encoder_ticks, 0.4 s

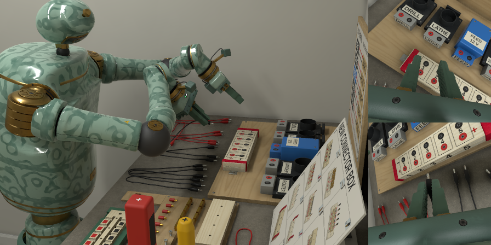R joints 87 0 -74 106 78 -126 -24, 508 103 128, 66 19 -73, -21 -88 -42, 9. L joints 88 37 -63 112 84 -125 -66, 614 196 172, 70 15 -70, 22 -98 0, 28. Torso joints 239. Base. Camera 609 -1269 625, -11 93 -34, 99 11 -3
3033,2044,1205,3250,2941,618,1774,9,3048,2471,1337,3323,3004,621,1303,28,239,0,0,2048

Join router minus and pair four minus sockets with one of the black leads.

2978,2113,1293,3315,2944,668,1991,0,3048,2472,1336,3325,3003,620,1305,28,239,0,0,2048
